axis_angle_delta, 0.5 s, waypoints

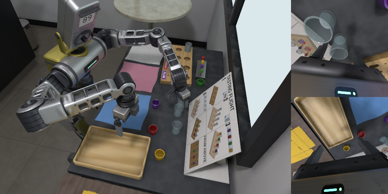R 430 -213 995, 0 0 -100, 0 100 0, 110. L 561 148 827, 15 21 -97, -80 60 0, 72. Base. Camera 697 -627 1665, -28 62 -73, 90 43 1

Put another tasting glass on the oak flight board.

right position: 0.0 0.0 0.0
left position: 0.1 0.1 -0.3; gripper: 6.8
base: 0.0 0.0 0.0
